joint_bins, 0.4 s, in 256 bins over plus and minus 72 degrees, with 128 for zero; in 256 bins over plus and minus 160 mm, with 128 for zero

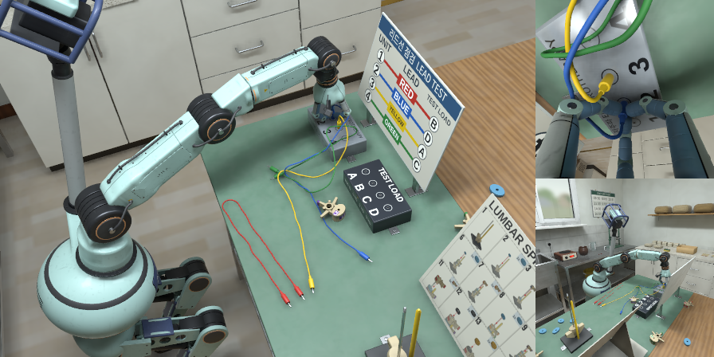R joints -11 47 29 0 84 -116, 684 138 61, 11 8 -99, -60 80 -1, 7, tips 0 -13 132, 9 6 132, -9 7 132. Torso joints 51. Base. Camera 178 -1123 1322, 15 65 -74, 94 -32 -10

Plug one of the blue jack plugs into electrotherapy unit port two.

128 127 130 128 127 128 21 128 110 137 149 140 143 107 140 143 128 128 128 128
